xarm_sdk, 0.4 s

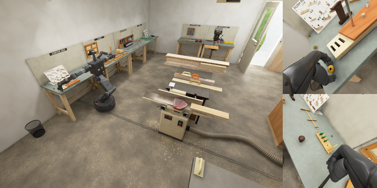R 336 -429 1068, 0 0 -100, 88 47 0, 0, tips 21 44 80, 17 48 125, 6 44 75, -10 40 67, -22 38 60. L 320 692 867, 0 0 -100, -97 23 0, 37, tips 15 -21 125, 24 -73 126, 6 -73 126, -10 -40 66, -22 -39 60. Base. Camera -1996 1817 2289, 37 -71 -59, -89 -45 -1
right.set_servo_cartesian([335.8, -429.5, 1067.7, 180.0, -0.1, 118.3])
right.set_gripper_position(0)
right.move_thumb(21.3, 44.4, 80.0)
right.move_index(17.1, 48.4, 124.7)
right.move_middle(6.2, 43.8, 74.6)
right.move_ring(-9.8, 40.4, 66.6)
right.move_little(-22.2, 38.3, 60.1)
left.set_servo_cartesian([319.7, 692.2, 866.9, -179.9, 0.0, -103.2])
left.set_gripper_position(325)
left.move_thumb(15.3, -21.1, 124.8)
left.move_index(24.0, -72.9, 125.6)
left.move_middle(6.2, -72.7, 125.6)
left.move_ring(-9.7, -39.9, 65.9)
left.move_little(-21.6, -39.0, 59.5)
base.move(0.0, 0.0, 0.0)

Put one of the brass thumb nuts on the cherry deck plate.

right.move_thumb(21.4, 44.4, 80.4)
right.move_index(17.6, 48.5, 124.6)
right.move_middle(6.3, 43.7, 75.0)
right.move_ring(-9.7, 40.3, 66.9)
right.move_little(-22.2, 38.3, 60.0)
left.set_servo_cartesian([320.0, 692.2, 867.0, -179.9, 0.0, -103.3])
left.set_gripper_position(66)
left.move_thumb(15.3, -32.0, 124.8)
left.move_index(24.0, -62.5, 125.6)
left.move_middle(6.2, -62.3, 125.7)
left.move_ring(-9.8, -39.5, 66.0)
left.move_little(-21.0, -39.2, 60.2)
